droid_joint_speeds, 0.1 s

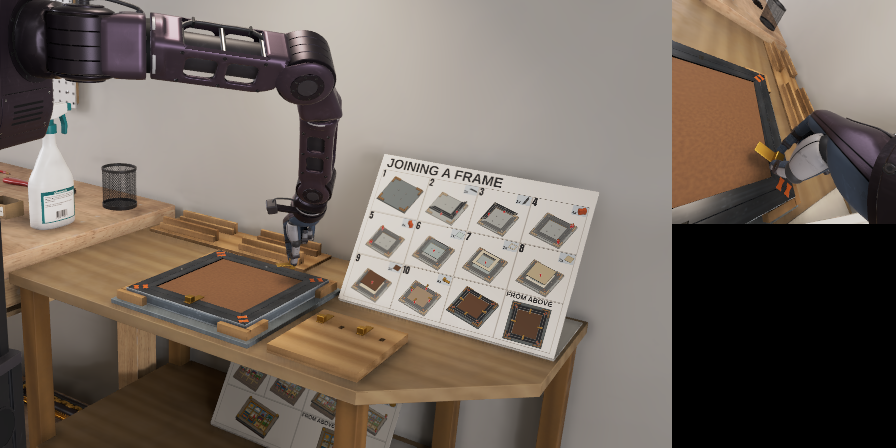R joints 90 60 -146 82 19 9 69, 468 -347 66, 0 0 -100, 85 53 0, 4, tips 13 28 104, 14 50 105, 6 38 53, -8 35 47, -18 35 42. Torso joints 830. Base. Camera -907 -792 585, 92 24 -29, 27 -96 6

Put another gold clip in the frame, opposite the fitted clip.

[-0.10, -0.50, -0.01, -0.60, -0.56, 0.88, 0.06, 1.00, 0.000, 0.000, 0.000, 0.000, 0.000, 0.000, 0.000, 0.000, 0.000, 0.000, 0.000, 0.000, 0.000, 0.000, 0.000, -0.008, 0.000, 0.000, 0.00]
